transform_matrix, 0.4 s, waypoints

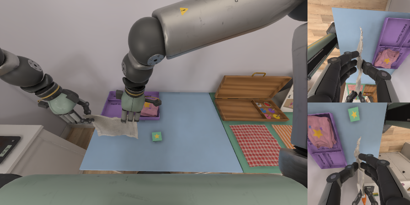R 358 96 1077, 0 23 -97, -100 2 0, 1, tips 0 -9 144, 23 8 147, 0 10 145, -23 21 147. L 353 286 1066, -1 -25 -97, 100 -3 -1, 1, tips 0 9 144, 23 -8 147, 0 -10 145, -23 -11 147. Base. Head 0 52. Camera 130 2 1451, 62 0 -79, 0 -100 0
right matrix: -0.021 -1.000 0.002 0.358 -0.972 0.021 0.233 0.096 -0.233 0.003 -0.972 1.077; gripper: 0.001; thumb: 0.000 -0.009 0.144; index: 0.023 0.008 0.147; middle: 0.000 0.010 0.145; ring: -0.023 0.021 0.147
left matrix: 0.029 0.999 -0.015 0.353 0.969 -0.032 -0.246 0.286 -0.246 -0.007 -0.969 1.066; gripper: 0.001; thumb: 0.000 0.009 0.144; index: 0.023 -0.008 0.147; middle: 0.000 -0.010 0.145; ring: -0.023 -0.011 0.147
base: 0.000 0.000 0.000
head: -0.002 0.901

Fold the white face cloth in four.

right matrix: -0.021 -1.000 0.001 0.355 -0.976 0.021 0.215 0.099 -0.215 0.004 -0.977 1.068; gripper: 0.000; thumb: 0.000 -0.003 0.142; index: 0.023 0.009 0.147; middle: 0.000 -0.001 0.140; ring: -0.023 0.022 0.147
left matrix: 0.012 1.000 -0.002 0.353 0.979 -0.012 -0.203 0.289 -0.203 0.001 -0.979 1.067; gripper: 0.000; thumb: 0.000 0.002 0.142; middle: 0.000 0.001 0.141; ring: -0.023 -0.012 0.147
